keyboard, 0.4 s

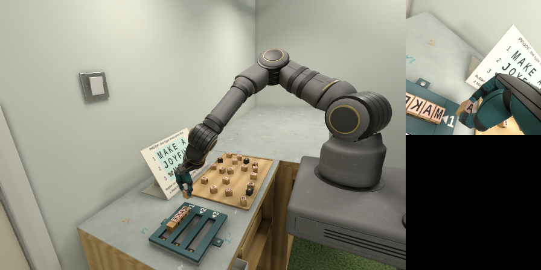R -81 379 585, 6 100 -6, -66 9 75, 11, tips 13 23 104, 13 54 105, 5 38 53. Base. Camera 452, -2 31 95, 100 7 0

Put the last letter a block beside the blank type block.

> a34 s79 k1 q12 l1 x11
